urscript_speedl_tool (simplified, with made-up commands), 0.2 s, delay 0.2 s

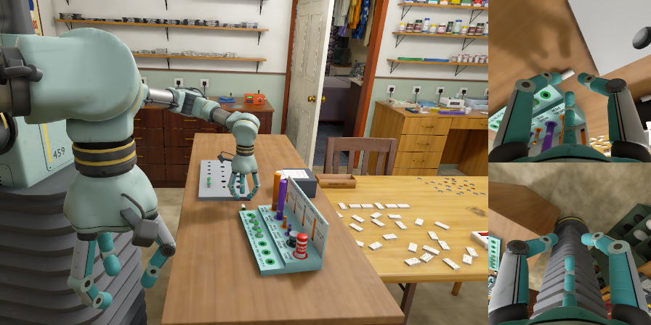R -136 290 322, 1 100 0, -99 1 -16, 43, tips 0 -29 147, 26 15 147, -25 15 146. L 20 534 1033, 0 100 0, -9 0 100, 30, tips 0 23 147, 20 -11 146, -20 -12 146. Base. Camera 592, 2 37 93, 100 -4 0

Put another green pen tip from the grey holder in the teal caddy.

right: speedl(in_tool([0.000, 0.000, 0.000, 0.00, 0.00, 0.00]), a=5)
right: rq_move(178)
right: set_thumb([0.000, 0.000, 0.000])
right: set_index([0.000, 0.000, 0.000])
right: set_middle([0.000, 0.000, 0.000])
left: speedl(in_tool([0.001, 0.001, 0.003, 0.00, 0.00, 0.00]), a=5)
left: rq_move(201)
left: set_thumb([0.000, 0.000, 0.000])
left: set_index([0.000, 0.000, 0.000])
left: set_middle([0.000, 0.000, 0.000])
set_base([0.000, 0.000, 0.00])
